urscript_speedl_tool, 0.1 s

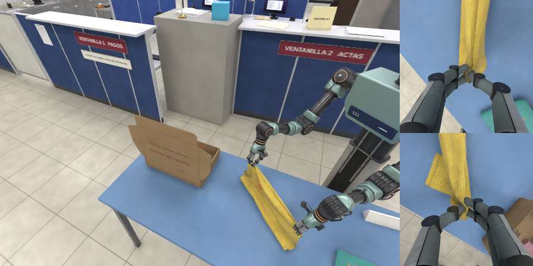R 296 956 780, -15 96 -22, -93 -22 -30, 0, tips 0 -10 144, 12 2 146, -12 3 146. L 441 981 406, -26 96 3, 91 24 34, 0, tips 0 9 145, 12 -3 147, -12 -5 146. Base. Camera 1122, -1 67 74, 100 2 0

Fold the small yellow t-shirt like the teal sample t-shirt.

speedl(in_tool([0.006, 0.066, -0.009, -0.13, 0.08, -0.03]), a=5) # right
rq_move(255) # right
set_thumb([0.000, 0.000, 0.000]) # right
set_index([0.000, 0.000, 0.000]) # right
set_middle([0.000, 0.000, 0.000]) # right
speedl(in_tool([-0.003, -0.058, -0.012, 0.22, 0.12, -0.05]), a=5) # left
rq_move(255) # left
set_thumb([0.000, 0.000, 0.000]) # left
set_index([0.000, 0.000, 0.000]) # left
set_middle([0.000, 0.000, 0.000]) # left
set_base([0.000, 0.000, 0.00])
